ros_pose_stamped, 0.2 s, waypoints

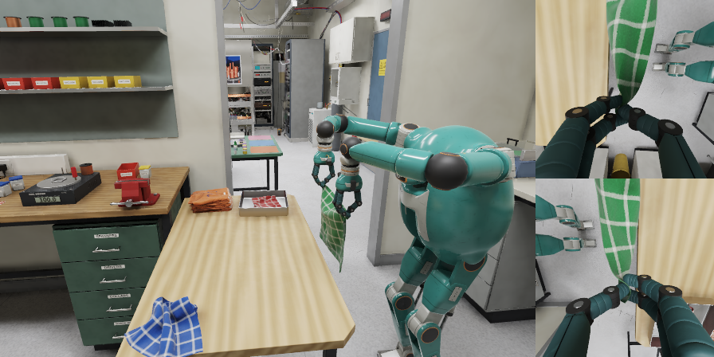R 451 -147 223, 0 1 -100, 100 1 0, 0, tips 0 -2 141, 12 6 145, -12 6 144. L 448 127 208, -1 0 -100, -100 -1 1, 0, tips 0 0 140, 12 -8 145, -12 1 142. Base. Camera 831 1055 668, -11 -94 -32, -99 12 -2
right_pose: {position: {x: 0.4512, y: -0.1475, z: 0.2230}, orientation: {x: -0.704, y: -0.710, z: -0.002, w: 0.002}}
right_gripper: {position: 0.0000}
right_thumb: {thumb_x: 0.0000, thumb_y: -0.0019, thumb_z: 0.1408}
right_index: {index_x: 0.0115, index_y: 0.0060, index_z: 0.1451}
right_middle: {middle_x: -0.0115, middle_y: 0.0057, middle_z: 0.1444}
left_pose: {position: {x: 0.4475, y: 0.1268, z: 0.2084}, orientation: {x: 0.709, y: -0.705, z: -0.001, w: 0.003}}
left_gripper: {position: 0.0000}
left_thumb: {thumb_x: 0.0000, thumb_y: 0.0003, thumb_z: 0.1400}
left_index: {index_x: 0.0115, index_y: -0.0081, index_z: 0.1452}
left_middle: {middle_x: -0.0115, middle_y: 0.0013, middle_z: 0.1417}
base: {forward: 0.0000, left: 0.0000, turn_left: 0.000}

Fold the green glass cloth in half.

right_pose: {position: {x: 0.4512, y: -0.1475, z: 0.1630}, orientation: {x: -0.704, y: -0.710, z: -0.008, w: 0.006}}
right_thumb: {thumb_x: 0.0000, thumb_y: 0.0182, thumb_z: 0.1276}
right_index: {index_x: 0.0115, index_y: -0.0138, index_z: 0.1341}
right_middle: {middle_x: -0.0115, middle_y: -0.0132, middle_z: 0.1344}
left_pose: {position: {x: 0.4475, y: 0.1268, z: 0.1584}, orientation: {x: 0.709, y: -0.705, z: 0.000, w: 0.003}}
left_thumb: {thumb_x: 0.0000, thumb_y: -0.0170, thumb_z: 0.1284}
left_index: {index_x: 0.0115, index_y: 0.0136, index_z: 0.1335}
left_middle: {middle_x: -0.0115, middle_y: 0.0127, middle_z: 0.1350}
base: {forward: 0.0006, left: 0.0002, turn_left: 0.000}
